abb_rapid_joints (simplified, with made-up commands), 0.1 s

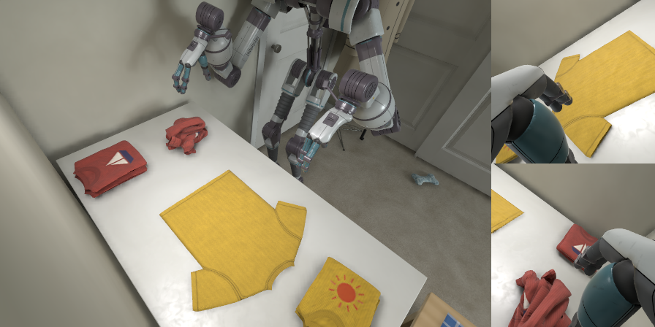R joints 48 9 -13 125 8 -115 18, 648 -137 263, 0 0 -100, 100 0 0, 119, tips 21 -14 152, 30 130 154, 6 130 155. L joints 31 39 11 121 40 -96 12, 613 425 222, 0 0 -100, -100 0 0, 119, tips 21 13 152, 30 -130 154, 6 -130 154. Torso joints 509. Base. Camera 1261 654 841, -53 -43 -73, -67 74 5
T_ROB_R: MoveAbsJ [48.3,9.4,-13.5,125.1,8.0,-115.1,18.2], v10, fine, tool0;
T_ROB_R: g_MoveTo 119.0;
T_ROB_R: Set_thumb [21.2,-13.5,151.9];
T_ROB_R: Set_index [30.0,129.5,153.6];
T_ROB_R: Set_middle [5.7,130.2,154.5];
T_ROB_L: MoveAbsJ [31.0,38.8,10.5,121.4,39.7,-95.9,11.9], v10, fine, tool0;
T_ROB_L: g_MoveTo 119.0;
T_ROB_L: Set_thumb [21.4,13.5,151.9];
T_ROB_L: Set_index [30.0,-129.6,153.6];
T_ROB_L: Set_middle [5.8,-130.1,154.5];
Set_torso [508.7];
Set_base [0.0,0.0,0.0];

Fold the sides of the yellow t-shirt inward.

T_ROB_R: MoveAbsJ [48.3,9.4,-13.6,125.0,7.9,-115.1,18.2], v60, fine, tool0;
T_ROB_L: MoveAbsJ [31.0,38.9,10.6,121.3,39.8,-95.8,11.9], v60, fine, tool0;
Set_base [3.7,12.7,-0.2];
